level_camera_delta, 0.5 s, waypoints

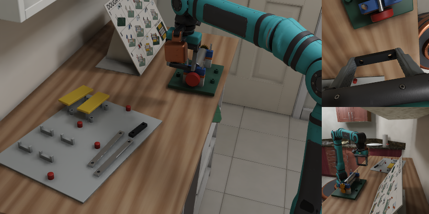R 109 670 1292, -1 100 0, 94 0 -34, 77. Camera 807, 3 55 84, 100 -6 0

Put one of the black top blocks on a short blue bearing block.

R557491575501493499490
